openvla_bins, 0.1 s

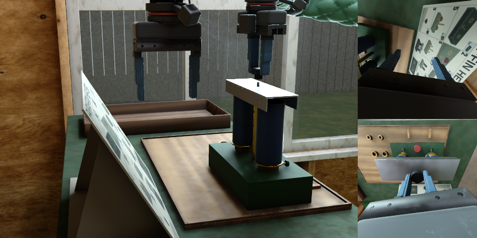R 173 -109 895, 1 97 24, 44 21 -87, 30. L -21 -47 730, 0 97 24, -97 6 -23, 83. Camera 388, -1 -97 -24

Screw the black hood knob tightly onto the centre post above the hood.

128 130 128 128 128 128 46 128 128 128 128 128 128 192
